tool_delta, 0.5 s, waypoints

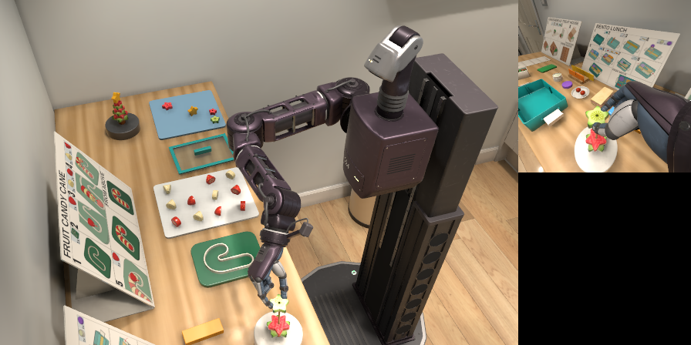R 36 946 583, 34 81 -48, -81 0 -58, 12, tips 13 22 104, 12 56 105, 6 38 53, -8 36 47, -18 35 43. Base. Camera 1968, 0 70 71, 100 0 0

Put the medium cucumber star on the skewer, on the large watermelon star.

R496499507500500500488t501511497i502488497m500500500r500500500l501499501 B500500500
